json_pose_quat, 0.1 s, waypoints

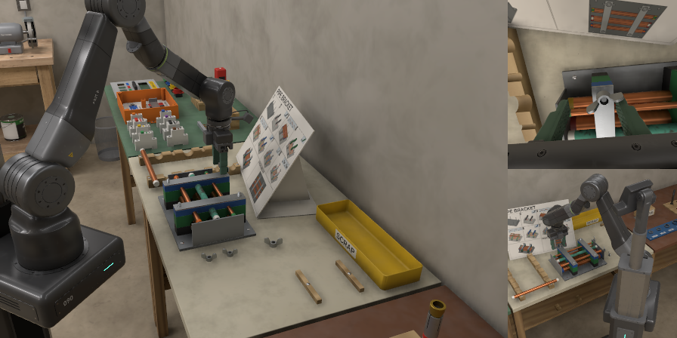R 240 487 111, 0 0 -100, 72 -69 0, 60. Base. Camera 851 -604 724, -37 81 -45, 91 42 2
{"arm": {"position": [0.240, 0.487, 0.111], "rotation": [0.002, -0.920, -0.393, -0.001], "gripper": 0.060}, "base": [0.000, 0.000, 0.000]}

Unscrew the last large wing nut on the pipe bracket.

{"arm": {"position": [0.250, 0.498, 0.110], "rotation": [0.001, -0.919, -0.395, -0.002]}, "base": [0.001, 0.000, 0.000]}
